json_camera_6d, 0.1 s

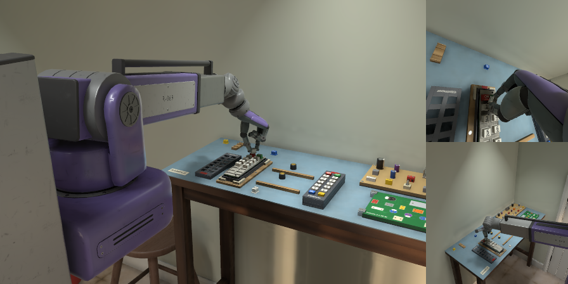R 128 18 1406, -2 97 24, 92 -8 39, 0, tips 16 37 122, 16 63 122, 7 32 70, -8 28 65, -17 31 57. Base. Camera 559, -3 -94 -34
{"arm": {"position": [0.128, 0.018, 1.406], "rotation": [-0.399, -0.228, 0.888, 0.916, -0.075, 0.393], "gripper": 0.000, "thumb": [0.016, 0.037, 0.122], "index": [0.016, 0.063, 0.122], "middle": [0.007, 0.032, 0.070], "ring": [-0.008, 0.028, 0.065], "little": [-0.017, 0.031, 0.057]}, "base": [0.000, 0.000, 0.000]}

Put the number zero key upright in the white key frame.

{"arm": {"position": [0.112, 0.032, 1.373], "rotation": [-0.044, -0.278, 0.959, 0.995, 0.069, 0.066], "gripper": 0.000, "thumb": [0.017, 0.049, 0.118], "index": [0.018, 0.052, 0.120], "middle": [0.007, 0.032, 0.070], "ring": [-0.008, 0.029, 0.064], "little": [-0.017, 0.031, 0.058]}, "base": [0.000, 0.000, 0.000]}
